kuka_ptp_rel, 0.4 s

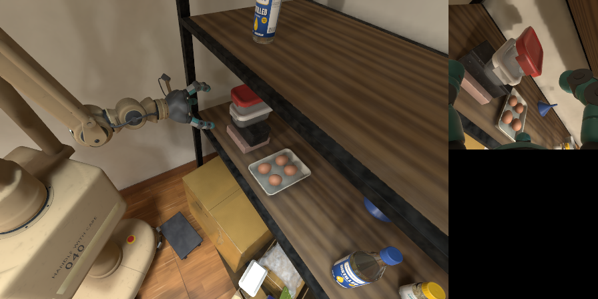R joints -49 30 166 -15 12 77, 417 426 256, 68 70 -20, 70 -55 46, 117, tips 0 -77 119, 47 27 119, -66 38 120. Torso joints 92. Camera 628 -85 680, -16 62 -77, 96 28 3

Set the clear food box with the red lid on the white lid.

PTP_REL {A1 -0.03, A2 -0.03, A3 0.37, A4 -0.20, A5 -0.01, A6 0.20}
GRIP(117.5)
